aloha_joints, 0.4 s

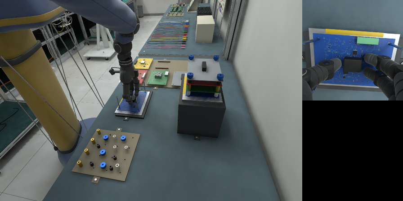R joints 76 59 -116 120 -59 -25 73, 503 -353 39, 0 0 -100, 30 96 0, 43, tips 0 -33 176, 15 32 178, -15 32 178. Torso joints 901. Base. Camera 570 -1029 538, 3 78 -62, 99 -10 -7
[1.325, 1.037, -2.025, 2.093, -1.033, -0.429, 1.268, 0.28, 0.000, -0.033, 0.176, 0.015, 0.032, 0.178, -0.015, 0.032, 0.178, 0.901, 0.000, 0.000, 0.000]

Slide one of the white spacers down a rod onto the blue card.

[1.388, 1.063, -2.011, 2.154, -1.102, -0.397, 1.317, 0.13, 0.000, -0.023, 0.176, 0.015, 0.022, 0.178, -0.015, 0.022, 0.178, 0.902, 0.000, 0.000, 0.000]
